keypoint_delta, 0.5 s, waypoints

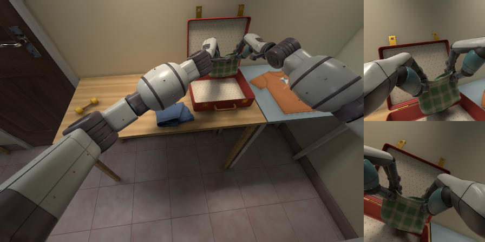R 284 422 729, -26 83 48, -9 -52 85, 0, tips 20 47 154, 31 65 156, 5 64 154. L 178 425 715, 45 74 50, 9 52 -85, 0, tips 23 -44 153, 30 -64 155, 4 -59 154. Base. Head -6 54. Camera 599, 0 81 59, 100 0 0

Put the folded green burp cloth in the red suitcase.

R499549494501505490501506491t506539482i496473487m502489494 L494550494499504491500506492t503464484i499526488m503510494 B500500500
